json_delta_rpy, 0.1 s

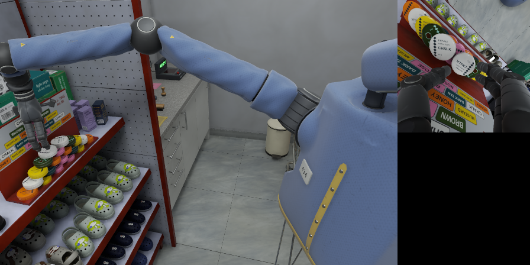R 982 -505 1255, 3 -2 -100, -20 98 -2, 55, tips 0 -40 176, 15 38 178, -15 38 178. Base. Camera 534 464 1803, -13 -84 -53, -98 19 -5

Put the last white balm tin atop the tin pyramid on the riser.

{"arm": {"position": {"x": -0.3, "y": 0.1, "z": 2.2}, "grip": 0.37}}
